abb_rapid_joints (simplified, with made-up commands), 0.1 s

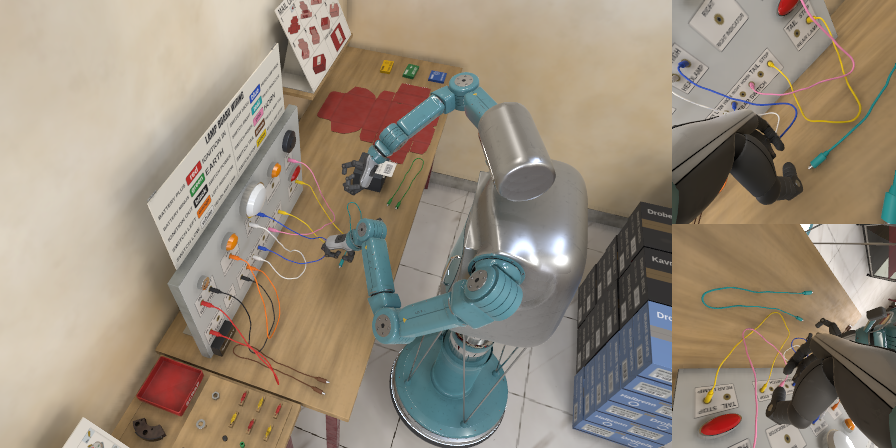R joints 95 60 -104 117 62 -35 -84, 540 -199 206, 92 7 -39, -32 69 -64, 13, tips 17 27 107, 17 66 108, 7 44 74. L joints 41 8 -59 96 3 -90 57, 480 8 60, -1 3 -100, -100 2 1, 12, tips 18 -27 106, 17 -66 107, 7 -43 74. Torso joints 353. Base. Camera 200 877 1329, 20 -61 -77, -95 -32 0
T_ROB_R: MoveAbsJ [94.6,59.9,-103.6,116.7,62.2,-34.6,-83.9], v10, fine, tool0;
T_ROB_R: g_MoveTo 12.7;
T_ROB_R: Set_thumb [17.0,27.3,106.7];
T_ROB_R: Set_index [17.5,66.3,107.9];
T_ROB_R: Set_middle [6.6,43.8,73.6];
T_ROB_L: MoveAbsJ [41.2,7.6,-58.7,96.0,3.2,-90.0,56.9], v10, fine, tool0;
T_ROB_L: g_MoveTo 12.4;
T_ROB_L: Set_thumb [17.7,-27.3,106.5];
T_ROB_L: Set_index [17.5,-66.1,107.5];
T_ROB_L: Set_middle [6.7,-43.2,73.9];
Set_torso [352.8];
Set_base [0.0,0.0,0.0];

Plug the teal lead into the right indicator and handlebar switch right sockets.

T_ROB_R: Set_thumb [17.1,27.0,106.7];
T_ROB_R: Set_index [16.8,66.4,108.1];
T_ROB_R: Set_middle [6.6,43.7,73.4];
T_ROB_L: MoveAbsJ [39.2,8.0,-58.6,95.9,1.5,-87.7,59.3], v80, fine, tool0;
T_ROB_L: g_MoveTo 13.0;
T_ROB_L: Set_index [17.4,-66.1,107.4];
T_ROB_L: Set_middle [6.7,-43.2,74.1];
Set_base [0.3,0.0,0.0];
